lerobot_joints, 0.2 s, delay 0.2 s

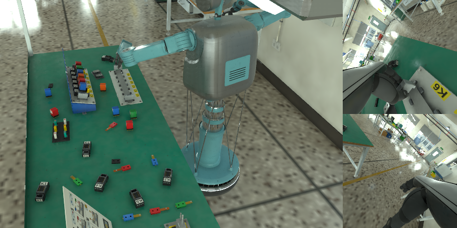R joints 41 102 -27 130 80 -60 40, 407 -390 1076, 0 0 -100, 100 0 0, 96, tips 15 -12 123, 21 106 124, 4 106 125. L joints 62 53 -69 82 45 -47 19, 601 380 849, 7 25 -97, -97 25 0, 11, tips 15 -34 124, 20 -60 125, 4 -60 125. Torso joints 310. Base. Camera -1355 1242 1993, 67 -45 -59, -54 -84 3
{"right_j1.pos": 41.4, "right_j2.pos": 102.4, "right_j3.pos": -26.6, "right_j4.pos": 130.3, "right_j5.pos": 80.2, "right_j6.pos": -59.8, "right_j7.pos": 40.4, "right_grip.pos": 100, "right_thumb_x.pos": 15.0, "right_thumb_y.pos": -12.0, "right_thumb_z.pos": 123.1, "right_index_x.pos": 21.2, "right_index_y.pos": 105.7, "right_index_z.pos": 124.2, "right_middle_x.pos": 4.1, "right_middle_y.pos": 106.3, "right_middle_z.pos": 125.3, "left_j1.pos": 61.9, "left_j2.pos": 53.4, "left_j3.pos": -68.7, "left_j4.pos": 81.7, "left_j5.pos": 44.5, "left_j6.pos": -47.2, "left_j7.pos": 19.2, "left_grip.pos": 11, "left_thumb_x.pos": 15.3, "left_thumb_y.pos": -34.1, "left_thumb_z.pos": 123.8, "left_index_x.pos": 20.4, "left_index_y.pos": -59.7, "left_index_z.pos": 125.1, "left_middle_x.pos": 4.3, "left_middle_y.pos": -60.3, "left_middle_z.pos": 124.8, "t1.pos": 309.7, "forward.pos": 0.0, "left.pos": 0.0, "turn_left.pos": 0.0}

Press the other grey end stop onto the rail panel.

{"right_j1.pos": 41.4, "right_j2.pos": 102.3, "right_j3.pos": -26.6, "right_j4.pos": 130.3, "right_j5.pos": 80.2, "right_j6.pos": -59.8, "right_j7.pos": 40.3, "right_grip.pos": 100, "right_thumb_x.pos": 15.0, "right_thumb_y.pos": -12.0, "right_thumb_z.pos": 123.1, "right_index_x.pos": 21.2, "right_index_y.pos": 105.6, "right_index_z.pos": 124.3, "right_middle_x.pos": 4.0, "right_middle_y.pos": 106.3, "right_middle_z.pos": 125.3, "left_j1.pos": 60.7, "left_j2.pos": 53.0, "left_j3.pos": -68.7, "left_j4.pos": 80.2, "left_j5.pos": 44.6, "left_j6.pos": -44.4, "left_j7.pos": 18.7, "left_grip.pos": 0, "left_thumb_x.pos": 17.3, "left_thumb_y.pos": -56.1, "left_thumb_z.pos": 114.7, "left_index_x.pos": 20.5, "left_index_y.pos": -43.7, "left_index_z.pos": 119.1, "left_middle_x.pos": 4.3, "left_middle_y.pos": -52.2, "left_middle_z.pos": 121.7, "t1.pos": 309.7, "forward.pos": 0.1, "left.pos": 0.1, "turn_left.pos": 0.0}
